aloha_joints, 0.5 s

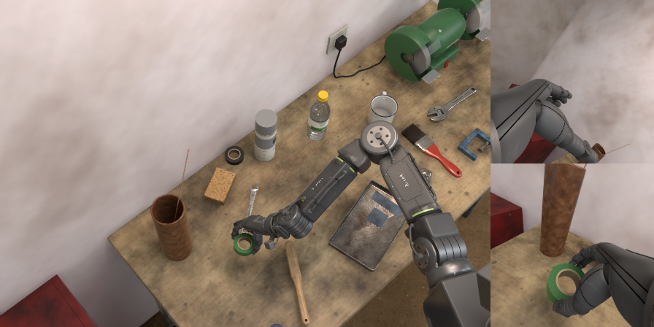R joints 16 94 -38 119 36 -53 119, 467 -455 132, 35 21 -91, 52 -85 0, 55, tips 13 6 104, 20 74 105, 5 74 105, -8 34 49, -18 34 44. L joints 77 52 -26 140 -113 64 -54, 386 68 565, 17 -98 -12, -98 -16 -12, 81, tips 13 10 103, 18 -89 104, 3 -89 105, -11 -90 102, -24 -88 86. Torso joints 826. Camera 636 168 1684, -13 -48 -87, -96 27 0
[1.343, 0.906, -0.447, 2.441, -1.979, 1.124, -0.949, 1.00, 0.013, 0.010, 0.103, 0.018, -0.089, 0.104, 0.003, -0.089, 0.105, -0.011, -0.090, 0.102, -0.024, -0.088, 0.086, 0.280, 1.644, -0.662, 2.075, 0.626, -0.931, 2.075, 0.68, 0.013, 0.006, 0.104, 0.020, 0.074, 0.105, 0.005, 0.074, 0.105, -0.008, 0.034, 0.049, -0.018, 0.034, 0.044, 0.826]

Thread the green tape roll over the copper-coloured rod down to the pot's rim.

[1.343, 0.905, -0.448, 2.440, -1.979, 1.124, -0.950, 1.00, 0.013, 0.010, 0.103, 0.018, -0.089, 0.104, 0.003, -0.089, 0.105, -0.011, -0.090, 0.102, -0.024, -0.088, 0.086, 0.323, 1.980, -0.631, 1.884, 1.193, -0.521, 1.697, 0.50, 0.014, 0.024, 0.103, 0.019, 0.067, 0.105, 0.005, 0.062, 0.103, -0.008, 0.035, 0.047, -0.018, 0.035, 0.043, 0.826]
